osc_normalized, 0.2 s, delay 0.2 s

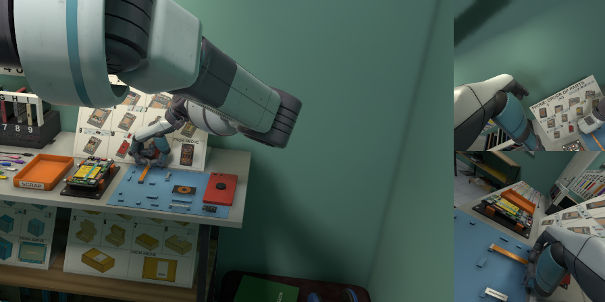R 724 -156 8, 0 0 -100, 19 98 0, 0, tips 24 44 133, 27 71 135, 9 54 84. L 726 -4 509, 0 0 -100, -100 0 0, 119, tips 22 14 152, 30 -130 154, 6 -130 154. Camera -634 -375 707, 91 -1 -42, 2 -100 7

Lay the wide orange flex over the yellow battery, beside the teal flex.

[-0.012, 0.039, 0.110, 0.000, 0.000, 0.000, 1.00, 0.000, 0.000, 0.000, 0.000, 0.000, 0.000, 0.000, 0.003, -0.007, 0.000, 0.000, 0.000, 0.000, 0.000, 0.000, -1.00, 0.000, 0.000, 0.000, 0.000, 0.000, 0.000, 0.000, 0.000, 0.000]
